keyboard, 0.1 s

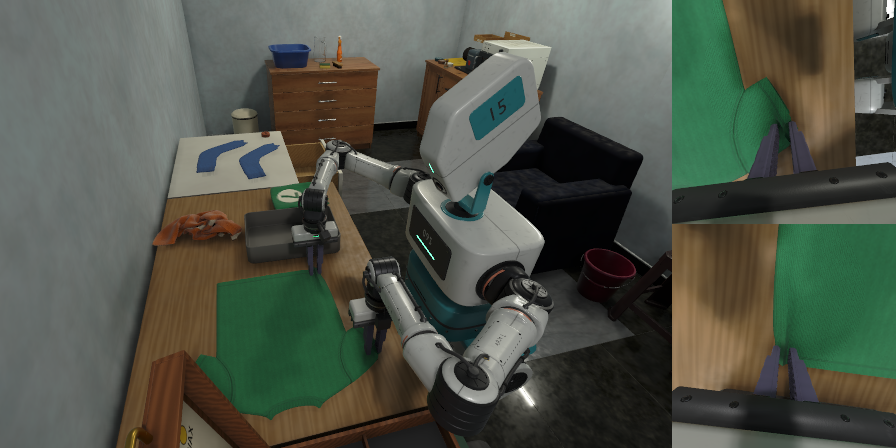R -48 798 869, 0 100 0, -97 0 -25, 14. L 112 798 584, 0 100 0, 97 0 25, 17. Base. Camera 1592, 1 58 81, 100 -2 0

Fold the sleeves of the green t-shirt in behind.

R> a1 x3 L> a1 x5
